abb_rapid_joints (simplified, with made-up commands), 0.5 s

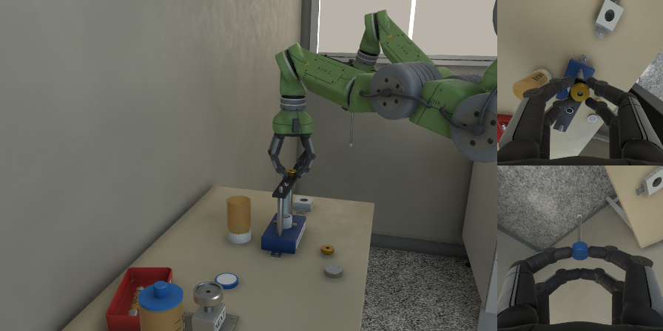R joints 25 -8 80 54 130 134 41, 537 -414 250, 31 -15 -94, 43 90 0, 17, tips 18 -16 131, 18 17 131, -18 5 130, -18 -6 130. L joints -26 16 72 12 43 -125 105, 552 -34 159, 0 1 -100, -82 -57 -1, 17, tips 18 16 147, 18 -17 147, -18 -16 146, -18 17 146. Torso joints 818. Base. Camera 119 941 519, 47 -83 -31, -87 -49 0
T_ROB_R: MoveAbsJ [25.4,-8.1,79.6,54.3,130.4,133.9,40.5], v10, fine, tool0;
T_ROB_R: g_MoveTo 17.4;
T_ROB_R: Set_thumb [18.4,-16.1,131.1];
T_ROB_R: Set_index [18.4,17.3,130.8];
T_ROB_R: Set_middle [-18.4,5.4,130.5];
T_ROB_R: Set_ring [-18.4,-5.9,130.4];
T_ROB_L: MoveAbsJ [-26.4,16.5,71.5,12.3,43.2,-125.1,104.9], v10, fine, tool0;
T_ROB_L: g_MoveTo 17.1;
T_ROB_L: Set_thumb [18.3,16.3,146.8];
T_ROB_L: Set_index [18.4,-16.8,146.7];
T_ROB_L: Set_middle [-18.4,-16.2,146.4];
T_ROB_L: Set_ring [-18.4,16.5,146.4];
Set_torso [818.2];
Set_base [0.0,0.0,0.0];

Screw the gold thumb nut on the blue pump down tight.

T_ROB_R: g_MoveTo 2.7;
T_ROB_R: Set_thumb [18.4,-2.6,123.6];
T_ROB_R: Set_index [17.4,-5.7,114.8];
T_ROB_R: Set_middle [-18.4,-15.4,115.4];
T_ROB_R: Set_ring [-18.4,14.3,115.4];
T_ROB_L: MoveAbsJ [-26.5,16.8,74.6,7.1,41.3,-122.1,126.9], v50, fine, tool0;
T_ROB_L: g_MoveTo 4.3;
T_ROB_L: Set_thumb [18.3,9.1,145.9];
T_ROB_L: Set_index [18.4,-9.5,145.8];
T_ROB_L: Set_middle [-18.4,-9.7,145.5];
T_ROB_L: Set_ring [-18.4,9.9,145.4];
Set_base [0.2,0.2,0.0];
